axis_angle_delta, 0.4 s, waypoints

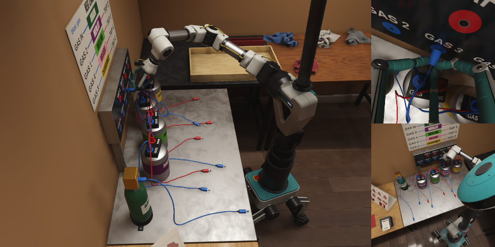R 738 -394 293, 55 -17 -82, -38 -92 -6, 10, tips 0 -14 199, 3 10 197, -7 6 197. Base. Camera 848 792 1181, -22 -68 -70, -94 33 -2

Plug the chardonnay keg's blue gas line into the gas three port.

position: 1.3 -0.7 -0.1; rotation: -0.34 -0.92 -0.19 1.3; gripper: 2.9; thumb: 0.0 2.9 -1.2; index: -2.4 -2.2 -1.6; middle: 2.8 -1.8 -1.5
base: 0.0 0.0 0.0
